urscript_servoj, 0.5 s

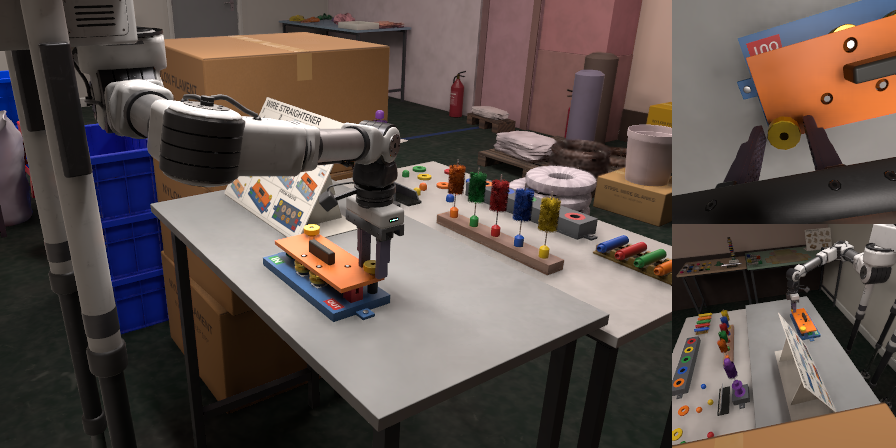R joints 98 92 -102 122 -94 79 -154, 562 -249 70, 0 0 -100, 3 100 0, 42. Torso joints 679. Base. Camera -27 -1035 550, 50 78 -38, 84 -55 0
servoj([1.7072, 1.6044, -1.7739, 2.1227, -1.6474, 1.3777, -2.6916])
rq_move(157)
set_torso([0.679])
set_base([0.000, 0.000, 0.0000])

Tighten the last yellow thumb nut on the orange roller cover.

servoj([1.7047, 1.6146, -1.7805, 2.1221, -1.6410, 1.3672, -2.9352])
rq_move(255)
